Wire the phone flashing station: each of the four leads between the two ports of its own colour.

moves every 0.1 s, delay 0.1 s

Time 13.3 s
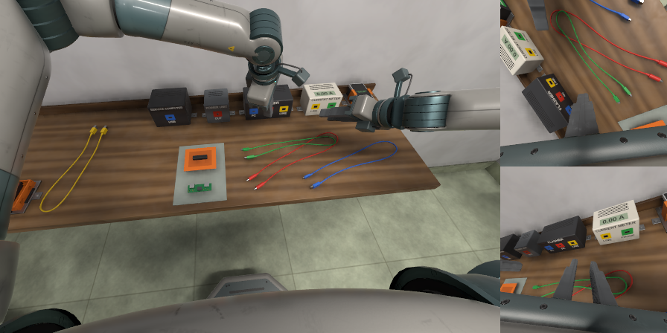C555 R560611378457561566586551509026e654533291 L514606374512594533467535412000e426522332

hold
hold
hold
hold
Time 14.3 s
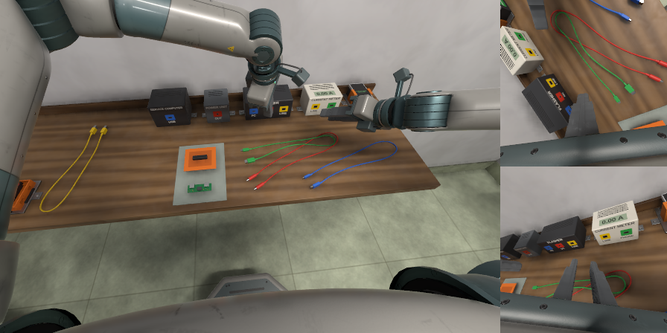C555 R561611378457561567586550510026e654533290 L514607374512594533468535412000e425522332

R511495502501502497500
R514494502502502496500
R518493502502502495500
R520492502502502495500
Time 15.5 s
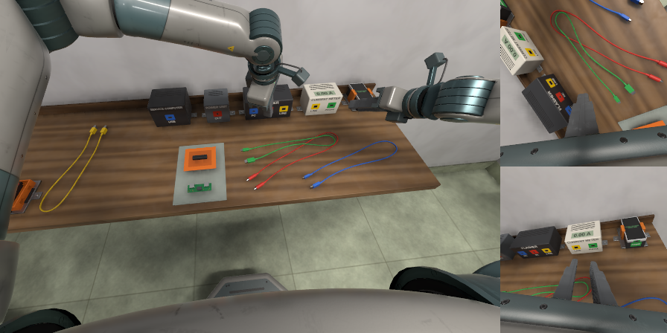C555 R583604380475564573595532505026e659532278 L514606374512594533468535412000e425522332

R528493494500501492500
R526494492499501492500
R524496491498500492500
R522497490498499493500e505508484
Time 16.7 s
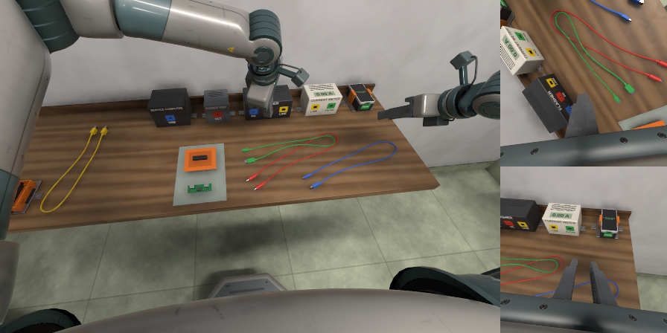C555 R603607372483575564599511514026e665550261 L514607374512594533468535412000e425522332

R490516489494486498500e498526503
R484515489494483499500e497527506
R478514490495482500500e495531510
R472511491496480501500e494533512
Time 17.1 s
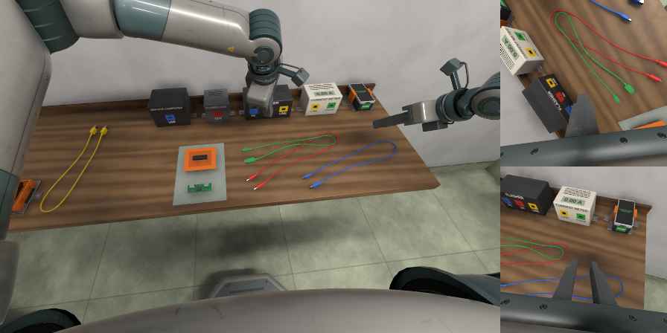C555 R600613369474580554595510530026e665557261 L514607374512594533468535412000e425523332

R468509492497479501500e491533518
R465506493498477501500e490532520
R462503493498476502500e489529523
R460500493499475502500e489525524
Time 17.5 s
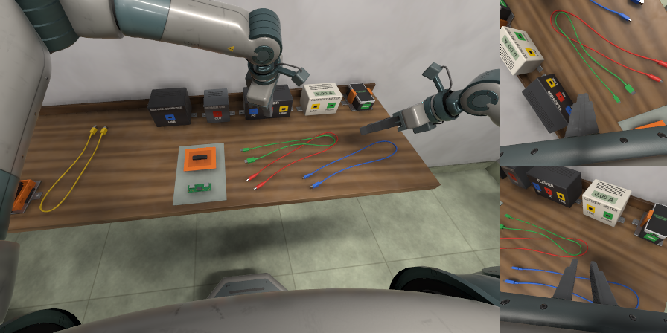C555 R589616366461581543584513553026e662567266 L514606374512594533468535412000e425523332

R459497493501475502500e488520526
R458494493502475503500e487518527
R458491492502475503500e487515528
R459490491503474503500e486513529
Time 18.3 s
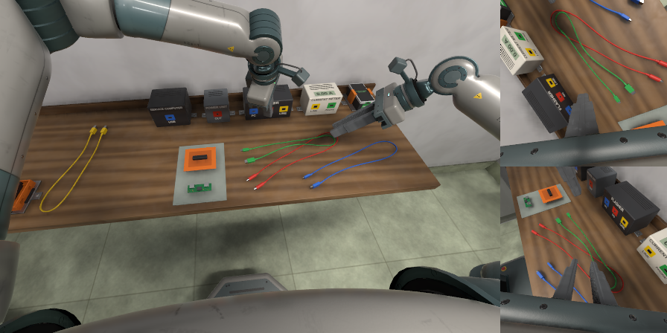C555 R560611361437576514535512593026e653578286 L514607374512594533468535412000e425523332

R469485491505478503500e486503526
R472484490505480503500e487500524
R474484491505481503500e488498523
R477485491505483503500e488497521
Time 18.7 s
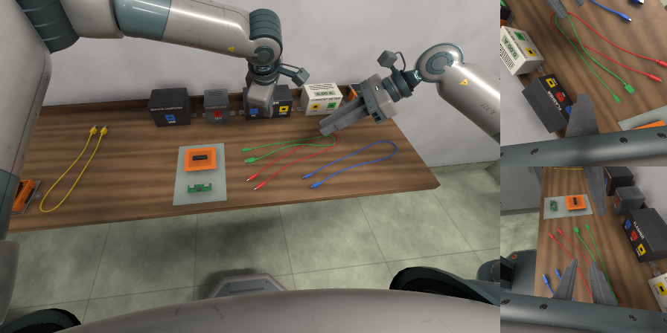C555 R551607359433574503513508599026e650578292 L514607374512594533468535412000e425523332

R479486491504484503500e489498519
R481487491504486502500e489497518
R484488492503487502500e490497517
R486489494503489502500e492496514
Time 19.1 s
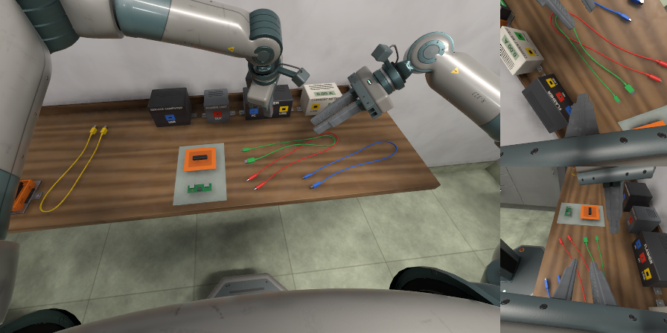C555 R544602356431572494494503600026e646577298 L514607374512594533468535412000e425523332

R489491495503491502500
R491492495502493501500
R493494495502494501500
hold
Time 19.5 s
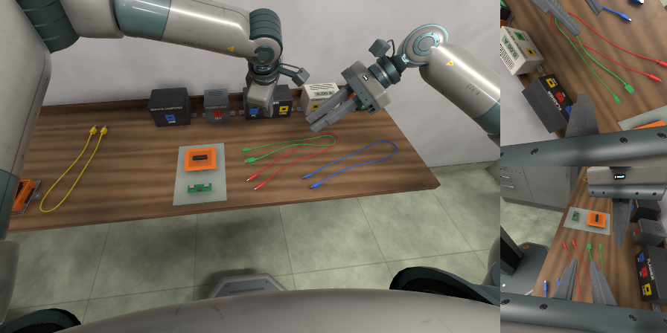C555 R541599354430571488483500599026e644576302 L514607374512594533468535412000e425523332

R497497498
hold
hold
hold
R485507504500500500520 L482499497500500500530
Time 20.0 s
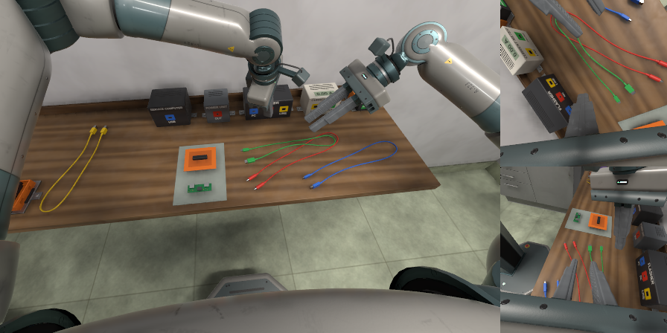C555 R540599354430570487481499598026e643576303 L514607374512594533468535412000e425523332

R470515510e480510521 L463499495
R452526516 L440499493
R442532521 L427499491e434497481
R440538521 L428499491
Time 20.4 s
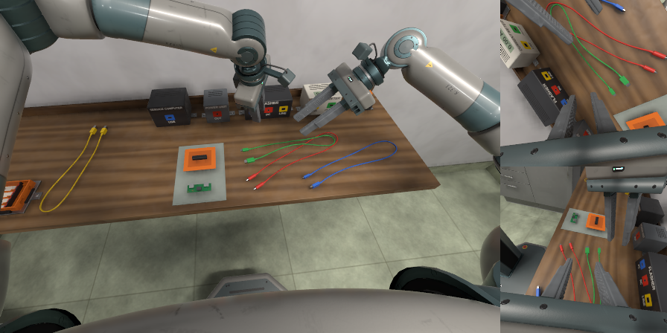C555 R532603357430570487481499598046e637579309 L504606373512594533468535412030e415522330

R444542519 L440499491
R454545516 L463499494
R462546513 L483499496
R471542511
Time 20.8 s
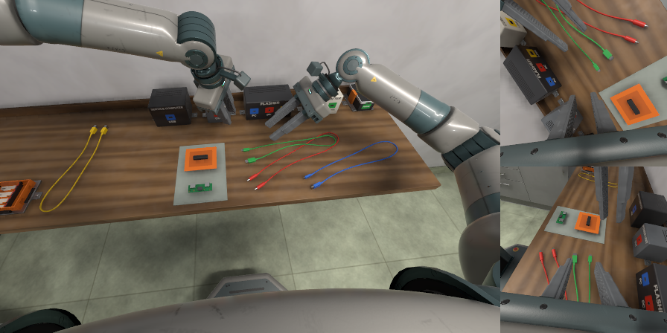C555 R512619365430570486480499598046e621590320 L483606370513593533468536412030e396522322

R478535508
R487522504
R493510501
hold
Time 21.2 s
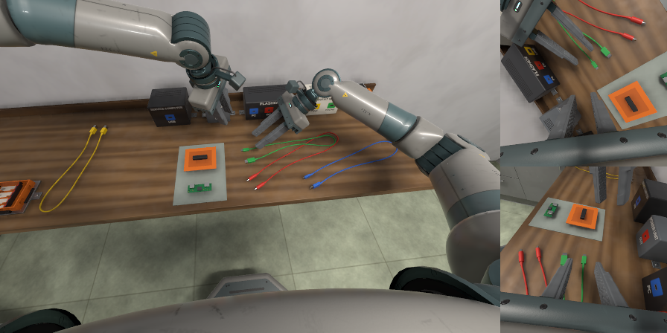C555 R504630367430570487481499598046e615595321 L482606370512594533468535412030e395522322

hold
R500499499500500499500
hold
hold
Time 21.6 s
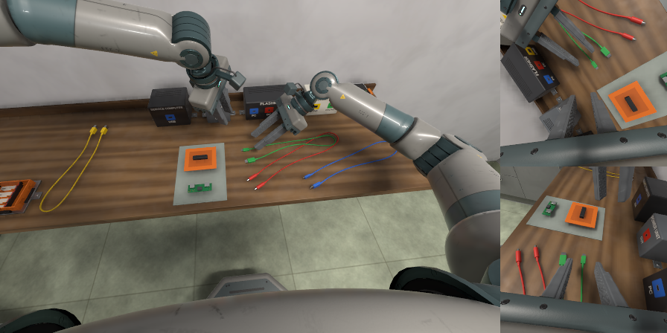C555 R504631367431571487481499598046e615595321 L482606370512594533468535412030e395522322

hold
R494505498500500500478
R489511497
R484516496
R483516496499500500500
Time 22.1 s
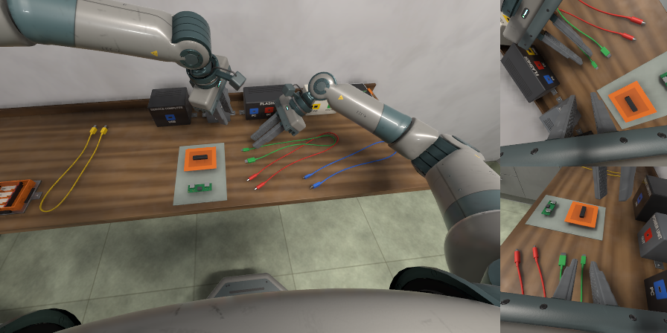C555 R503633367431571487481499598024e614596321 L482606370512594533468535412030e395522322

R486514497
R489510497
R493506497
R496503498501500500476
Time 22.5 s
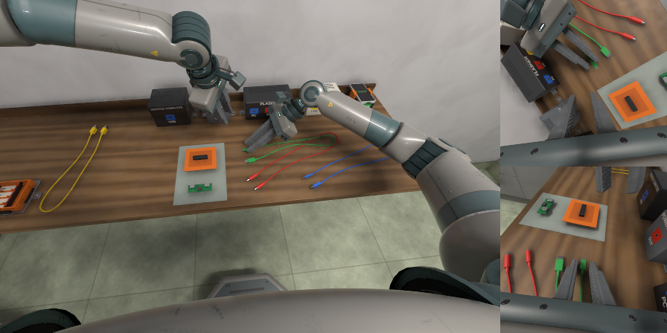C555 R498638366431571486481500598024e610599322 L482606370512594533468535412030e396522322

hold
R498500499
hold
R499499499
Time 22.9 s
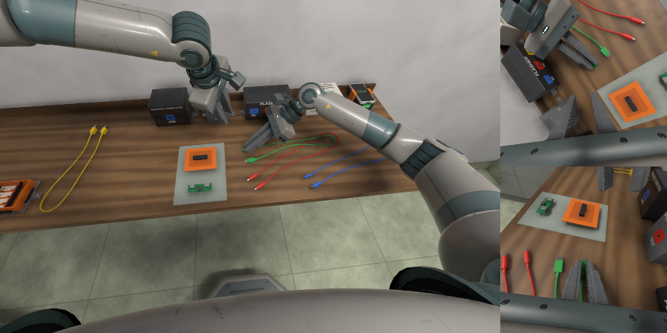C555 R497639366431571486481500598011e610600322 L482606370512594533468535412030e395522322

R499493499
R500484499500501500500
R506470501500503500500
R513459503500505500500
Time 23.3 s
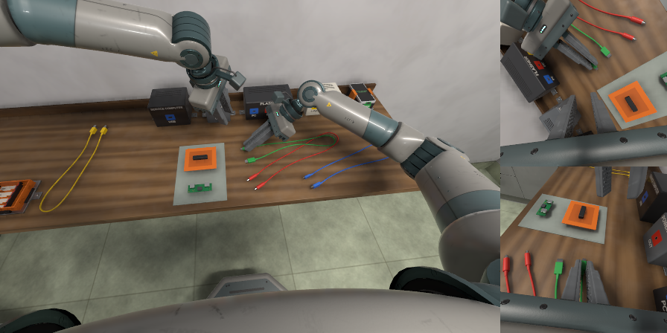C555 R497636366431571487481500598011e610599322 L482606370512594533468535412030e396522322

R524448507500509500500
R533441510500512500500
R542440513500516500500
R548443515500519500500
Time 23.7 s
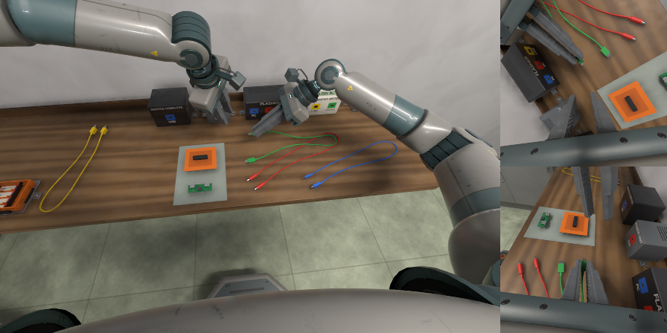C555 R506619369430571495493500600011e617591322 L482606370512594533468535412030e396522322

R555453518500523500500
R561462520500525501500
R566473522500528501500
R569481523500529500500
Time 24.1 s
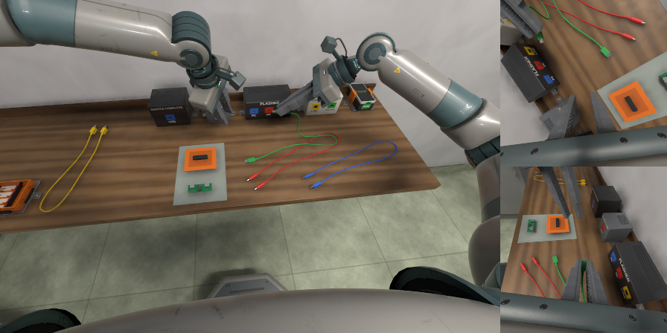C555 R525603376431571514520500598011e632581315 L482606370512594533468535412030e395522322

R571488523500530500500
R571493523500530500500
R572496524500531500500e530482463
R572498524500531499500e525482467
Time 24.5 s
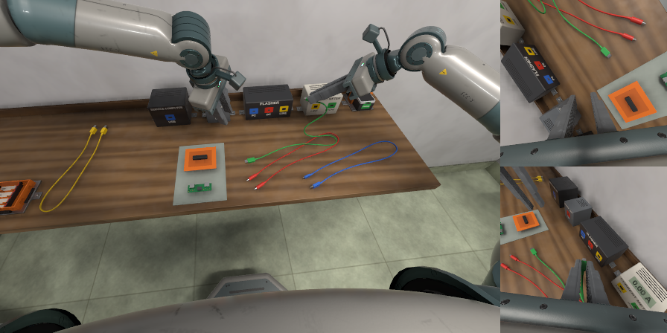C555 R549599385440571538553500585011e645574301 L482606370512594533468535412030e395522322

R572499524500531499500
R571500524500531499500
R571503524500531500500
R571508524501530500500
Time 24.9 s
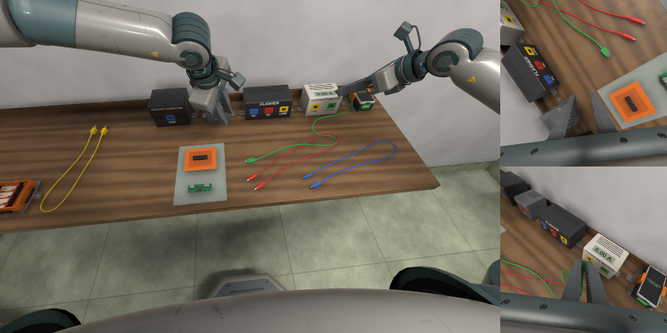C555 R575600394458571556580501559011e653569290 L482607370512594533468535412030e395522323

R569516523501528499500
R566525521501525499500
R559538519500521499500
R551548516500517500500
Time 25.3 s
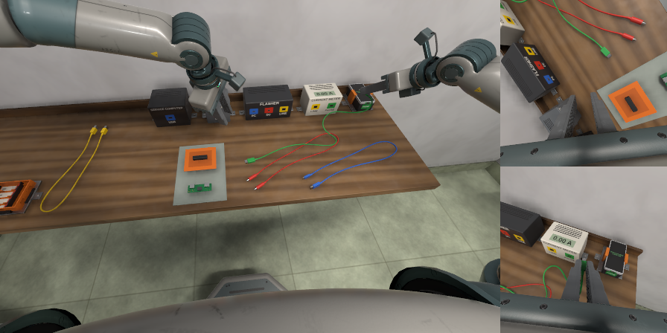C555 R598606402478571567595500531011e656568284 L482607370512594533468535412030e395522323

R542550513500513499500
R534546510500510499500e497514500
R526537508500508499500e497511502
R519527505501506500500
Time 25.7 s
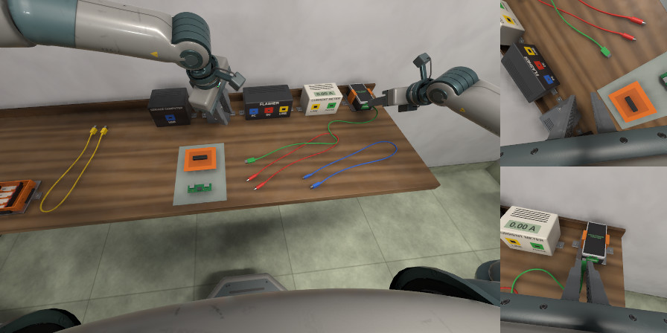C555 R613623407489571569599500516011e656572282 L482607370512594533468535412030e395522322

R511515503
hold
R501501499500501499500
R499499499
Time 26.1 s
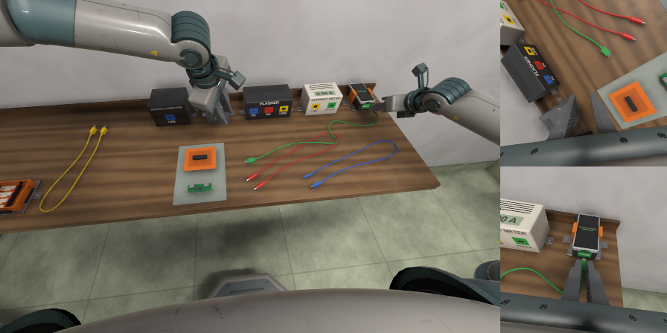C555 R617629408492571570599500512011e656573282 L482606370512594533468535412030e395522322

hold
hold
R498497503498500500500
R498496507497500500500
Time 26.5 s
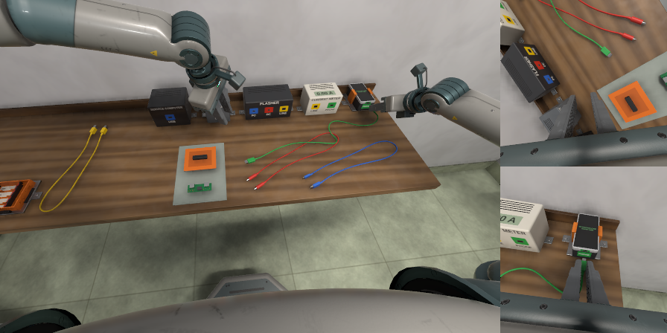C555 R617629408493571570599500511011e656573282 L482606370512594533468535412030e395522322

R497496509497500500500
R498498508
R499498506
R499498504
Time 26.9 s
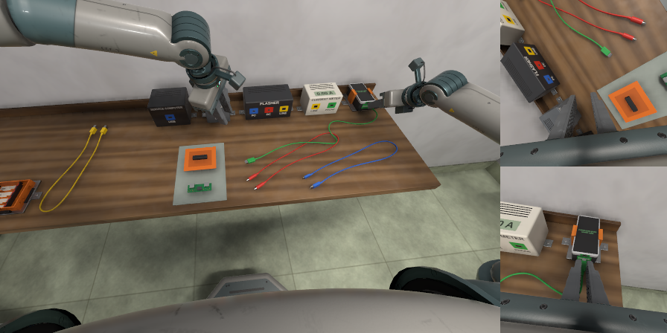C555 R617628411492573568599500511011e654574286 L482606370512594533468535412030e395522322

R499498504
R498498504
R498498505
R498498506
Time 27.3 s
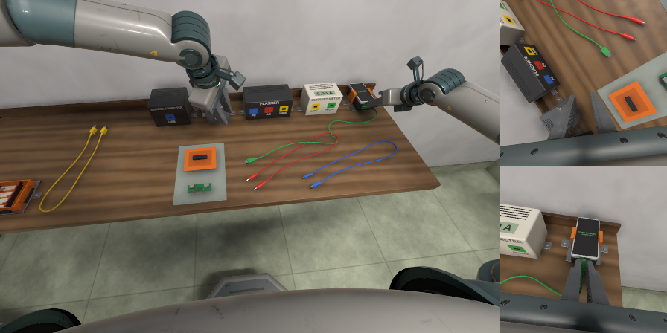C555 R616628413492573568599500511011e653575288 L482606370512594533468535412030e395522322

R498499507
R498499509
R498499511
R498499511
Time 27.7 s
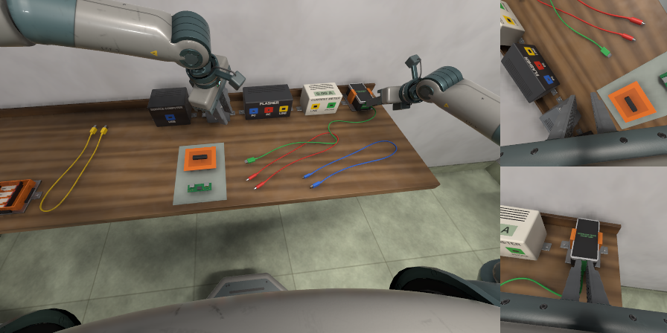C555 R616628415492574567599500511011e652576290 L482606370512594533468535412030e395522323

R498498510
R499498508
R499498503
R500498497
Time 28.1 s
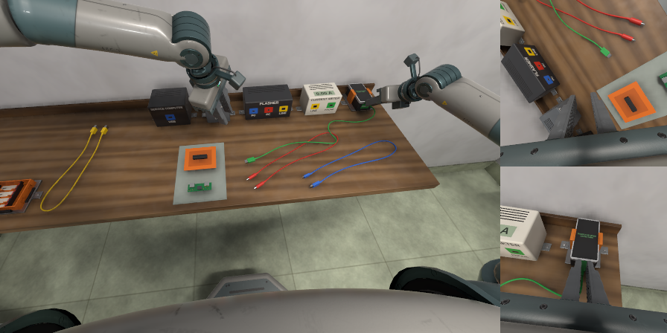C555 R616628416492575566599500511011e651577292 L482606371512594533468535412030e395522324

R500498496
hold
hold
R498498498
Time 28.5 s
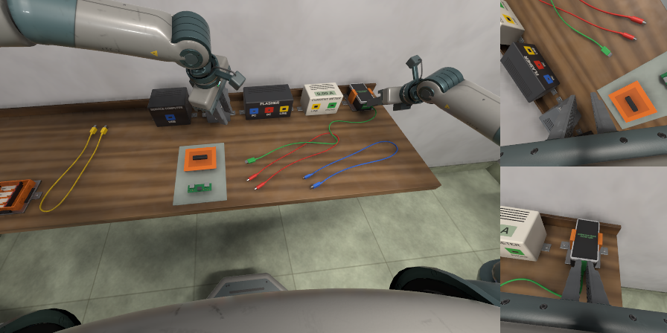C555 R617628414493573568599500511011e652576289 L482606370512594533468535412030e395522322

hold
R498498498500500500500
hold
R499498497500500500512
R499498497
hold
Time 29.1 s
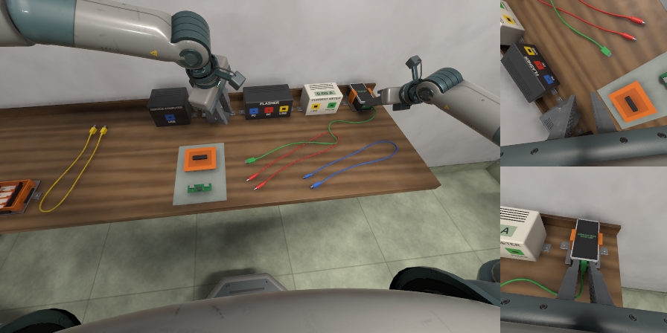C555 R616628414493573568599500511023e652576289 L482606370512594533468535412030e395522322

hold
R500496497
R500490493
R499481486
